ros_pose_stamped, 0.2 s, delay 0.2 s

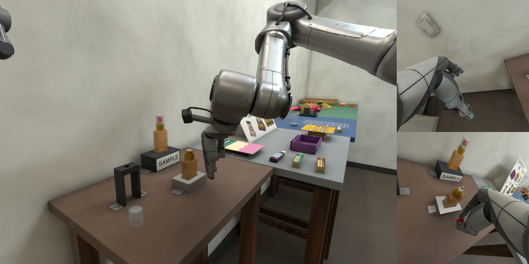R 519 -315 61, 0 0 -100, 34 -94 0, 3, tips 16 36 134, 18 62 135, 7 47 74, -11 44 66. L 690 54 318, 0 0 -100, -100 0 0, 104, tips 9 10 133, 25 -112 135, 6 -113 135, -11 -113 131. Camera 446 204 292, 19 -95 -24, -98 -20 1
right_pose: {position: {x: 0.5187, y: -0.3147, z: 0.0614}, orientation: {x: -0.985, y: -0.171, z: -0.001, w: 0.002}}
right_gripper: {position: 0.0030}
right_thumb: {thumb_x: 0.0161, thumb_y: 0.0358, thumb_z: 0.1342}
right_index: {index_x: 0.0178, index_y: 0.0625, index_z: 0.1354}
right_middle: {middle_x: 0.0069, middle_y: 0.0475, middle_z: 0.0741}
right_ring: {ring_x: -0.0108, ring_y: 0.0436, ring_z: 0.0660}
left_pose: {position: {x: 0.6903, y: 0.0538, z: 0.3184}, orientation: {x: 0.708, y: -0.707, z: -0.002, w: 0.001}}
left_gripper: {position: 0.1037}
left_thumb: {thumb_x: 0.0088, thumb_y: 0.0099, thumb_z: 0.1331}
left_index: {index_x: 0.0249, index_y: -0.1124, index_z: 0.1349}
left_middle: {middle_x: 0.0065, middle_y: -0.1126, middle_z: 0.1353}
left_ring: {ring_x: -0.0113, ring_y: -0.1132, ring_z: 0.1313}

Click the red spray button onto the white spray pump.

right_pose: {position: {x: 0.5436, y: -0.3250, z: 0.1291}, orientation: {x: -0.916, y: -0.401, z: -0.002, w: -0.001}}
right_gripper: {position: 0.0000}
right_thumb: {thumb_x: 0.0169, thumb_y: 0.0475, thumb_z: 0.1302}
right_index: {index_x: 0.0192, index_y: 0.0510, index_z: 0.1314}
right_middle: {middle_x: 0.0069, middle_y: 0.0476, middle_z: 0.0694}
right_ring: {ring_x: -0.0108, ring_y: 0.0449, ring_z: 0.0611}
left_pose: {position: {x: 0.6898, y: 0.0536, z: 0.3187}, orientation: {x: 0.708, y: -0.707, z: -0.001, w: 0.000}}
